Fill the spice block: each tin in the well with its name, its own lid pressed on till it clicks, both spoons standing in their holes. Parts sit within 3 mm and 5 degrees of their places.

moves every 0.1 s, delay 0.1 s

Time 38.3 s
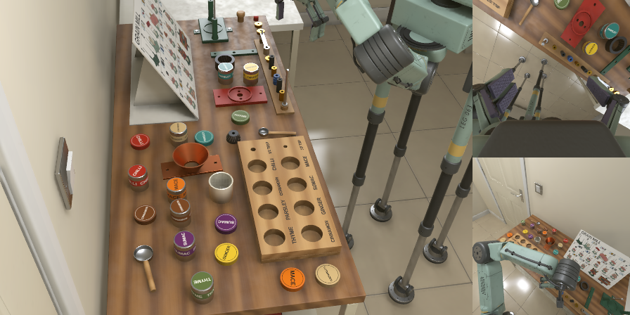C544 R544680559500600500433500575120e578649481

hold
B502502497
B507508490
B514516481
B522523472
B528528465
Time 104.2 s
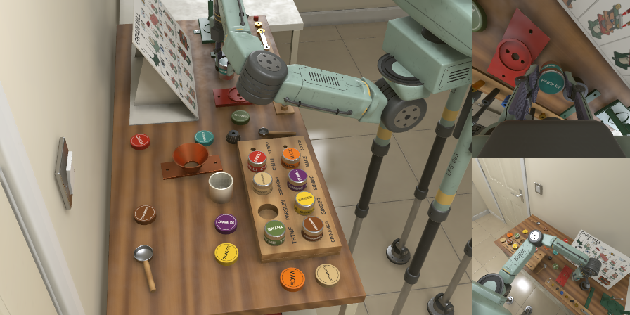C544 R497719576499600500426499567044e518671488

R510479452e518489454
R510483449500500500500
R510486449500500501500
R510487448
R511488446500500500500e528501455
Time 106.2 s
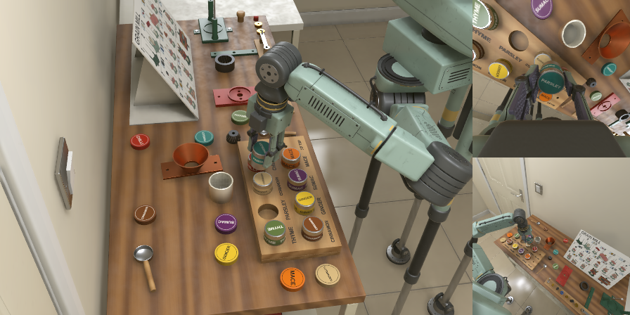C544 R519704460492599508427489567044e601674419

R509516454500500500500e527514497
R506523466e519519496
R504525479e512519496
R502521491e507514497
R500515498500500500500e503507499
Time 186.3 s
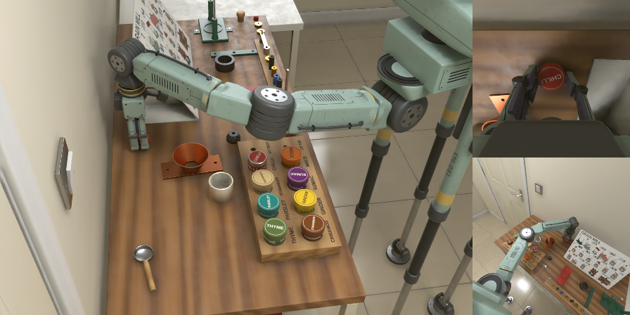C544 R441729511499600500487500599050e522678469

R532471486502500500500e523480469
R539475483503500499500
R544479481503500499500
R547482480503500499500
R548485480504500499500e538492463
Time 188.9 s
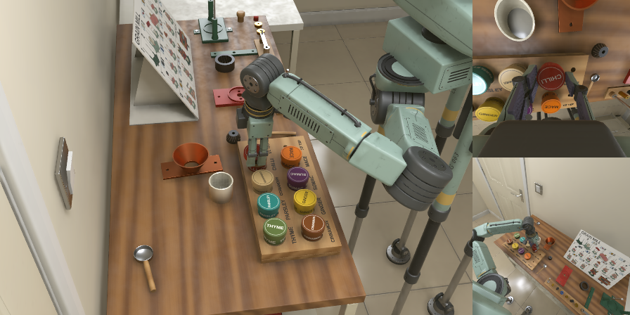C544 R515716480497599515487484598050e589678419

R502504500
R500503500
R499503500
R499502502
R499501503
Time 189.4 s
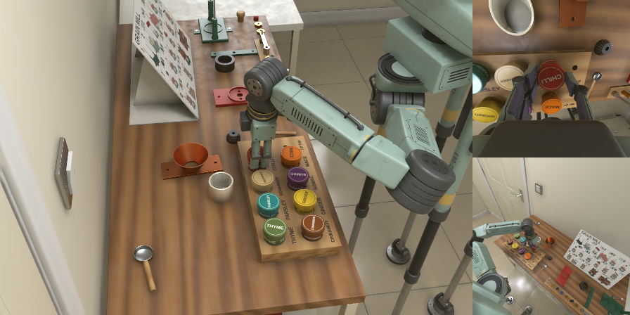C544 R516718480498599515487484598050e589679419

R500501503496500500500
R500501502493500499500
R500502502491500498500e491481507
R500503501491500498500
R500503500494500499500
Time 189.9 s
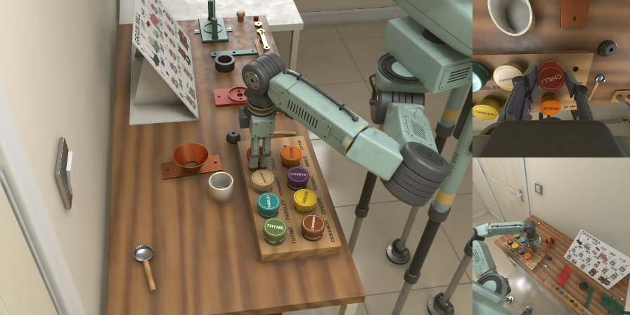C544 R516719481499600505487495599050e585672422

R500502499497500500500
R500501499
hold
hold
R500503500
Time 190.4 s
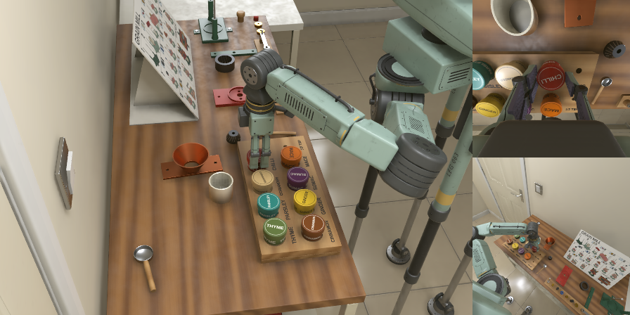C544 R516720481500600501487499599050e584671422

R500507500
R500508500
R500510500
hold
hold
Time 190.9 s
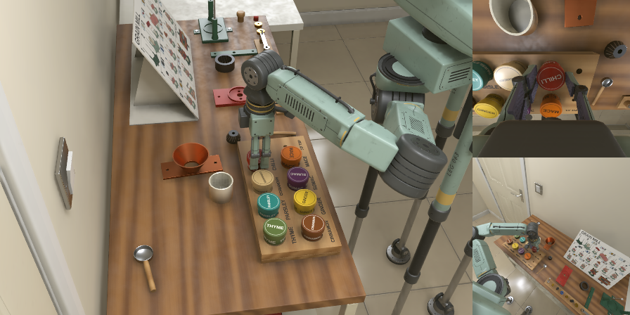C544 R516721481499600501486499599051e584672422

hold
R500509500
R500510500
hold
hold
hold
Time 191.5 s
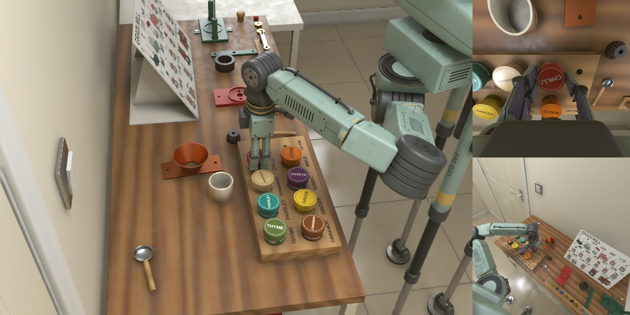C544 R516721482499600500487499599050e584672422

hold
hold
R500504499
R500500500500500499510
R500500500
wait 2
R500499500
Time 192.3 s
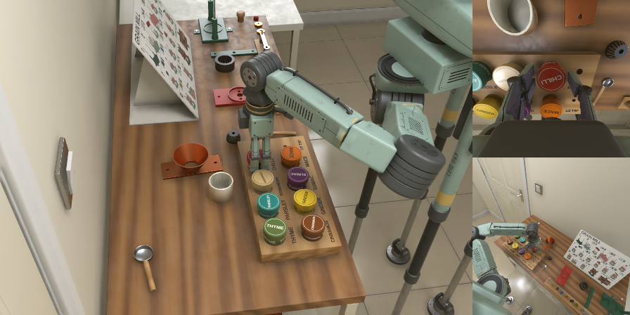C544 R516721481500600500486500599060e584672422

R500494500
R500489500
R500487500
R500489500500500500475
R500494500
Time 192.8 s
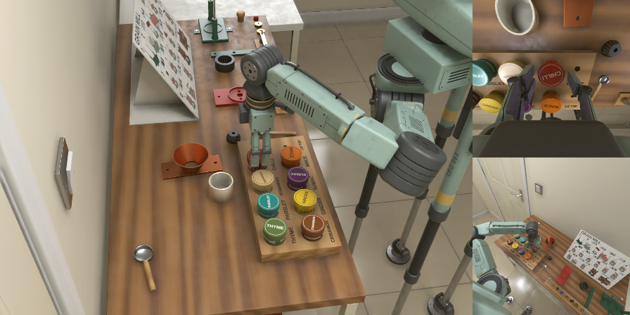C544 R516716481500600500486500599059e584670423

hold
R499502500
R499504500e501498500
R500505500
R501505500
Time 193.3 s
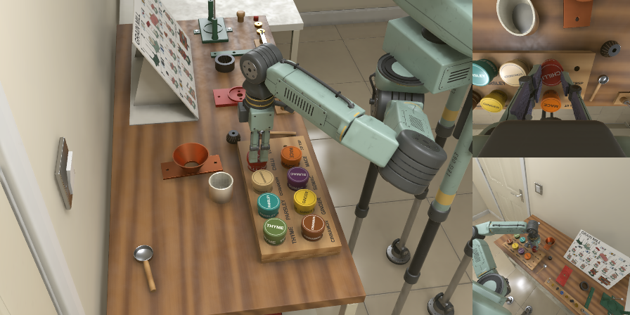C544 R516717481500600500486500599035e584669423

R500507500
R500508500
R500511500
R500513500
hold
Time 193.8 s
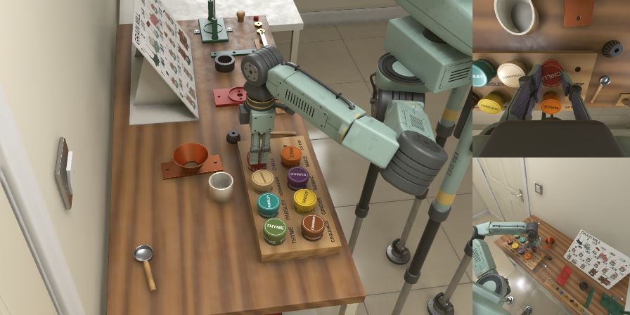C544 R516718481499600500486500599036e584670422

hold
hold
R499506499500500500508
R499500499
R499492499501499500500
R497483497501498500521
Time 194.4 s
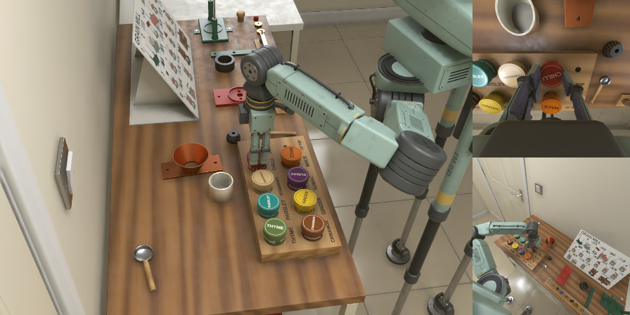C544 R516717481500600500486500599044e584670423

R489478489500495501500
R480478481499491501500e498487506
R471482473499486502500e496487506
R466487468499483502500e493490506
R463491464499479503500e490492506
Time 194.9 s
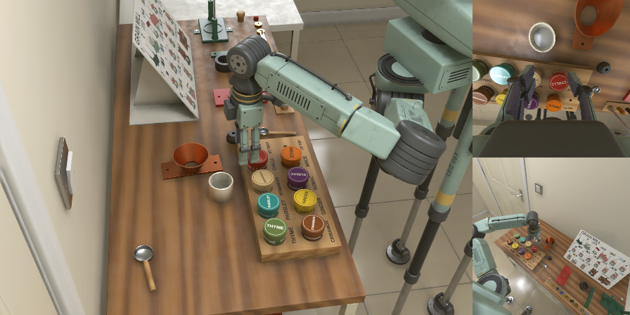C544 R504706470498600500466500594061e582664425

R462495463498475504500e488493506
R462498464497471504500e485494507
R462500464496468504500e479506504
R463503464496467504500
R464505465496468503500
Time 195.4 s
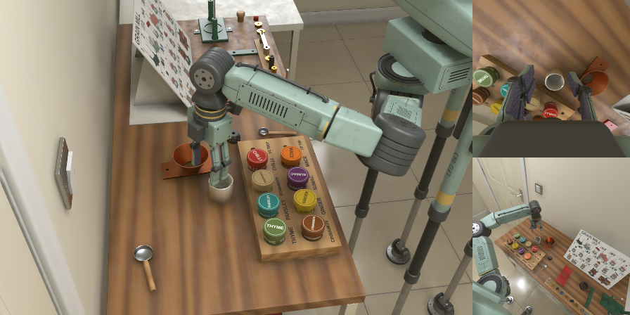C544 R483705450494600493422500563061e571664429

R464505465495469503500
R463507465495470503500
R463511464496473502500e467503517
R463514464496476501500
R465516467496480501500
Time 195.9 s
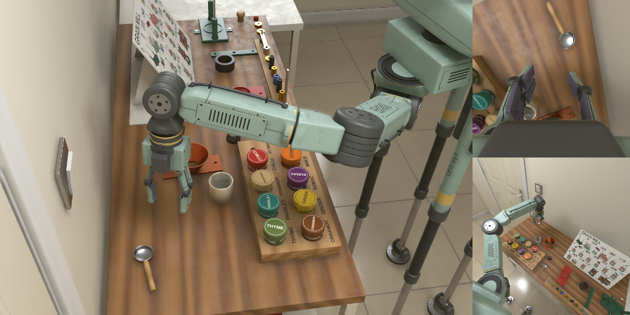C544 R463709431498599484401501515061e553666438

R469520471496485501500
R477524478497489501500
R485525486498492501500
R492520493498496501500
R497515498
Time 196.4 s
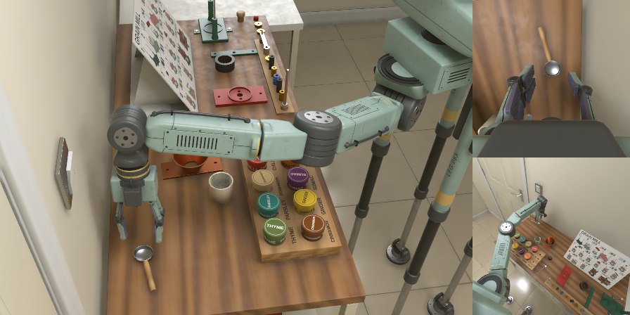C544 R453721421501598480400500495061e541675444

hold
R500502500
hold
hold
R500508500500499500500e501500499
R500516500e501503497
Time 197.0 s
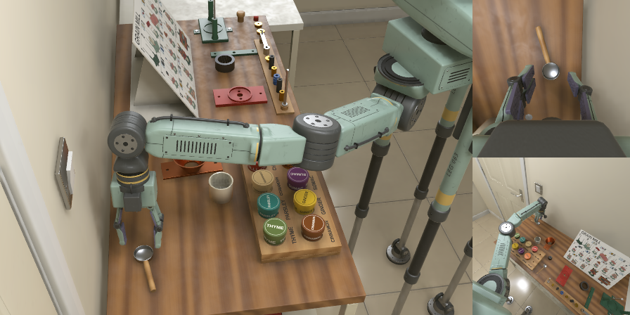C544 R452723421501598479400500495061e541676443

R500519500
R500518500
R501515501
R500511500500500500471
R500507500
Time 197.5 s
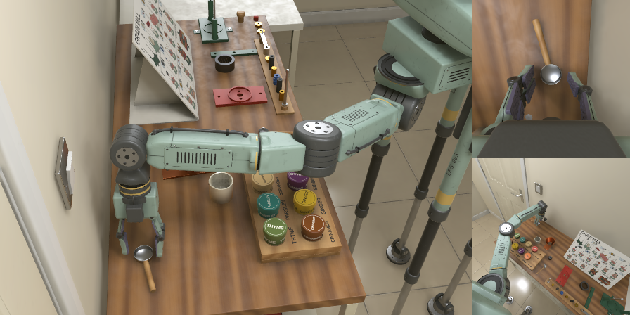C544 R453732421501598479400500495061e542679441

R500504500
hold
hold
hold
R500500500
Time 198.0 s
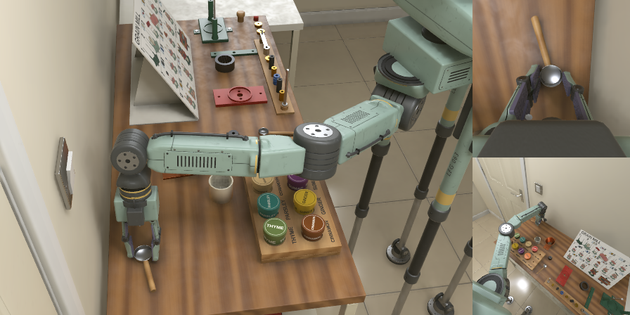C544 R453733421501598479400500495041e542680441

hold
hold
R500492500
R503484502
R512480507
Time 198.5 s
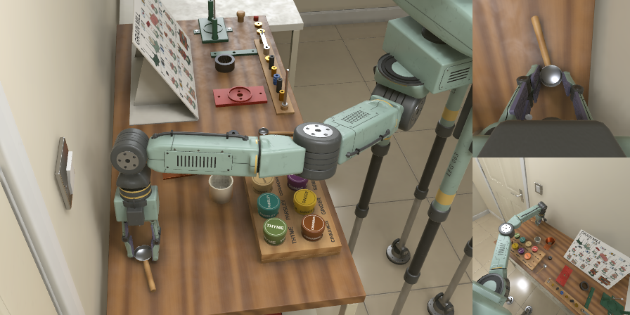C544 R453731421501598479400500495040e543678441

R522480512e522482488
R531480518e531479484
R537482522e535480484
R541484523e536482485
R542487524e536484487
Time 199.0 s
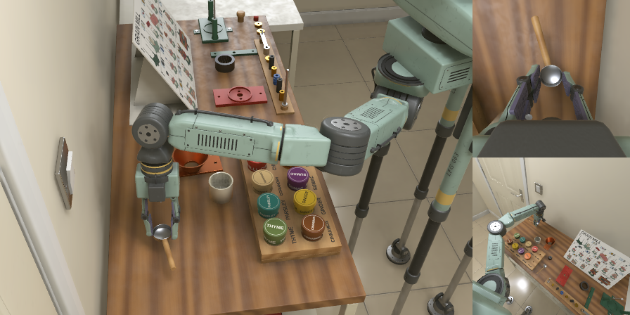C544 R468721430500598478400499495040e560668433

R542489524e534486489
R542491525e533489490
R539493523e528501489
R535496521e523505490
R526498515e517504493
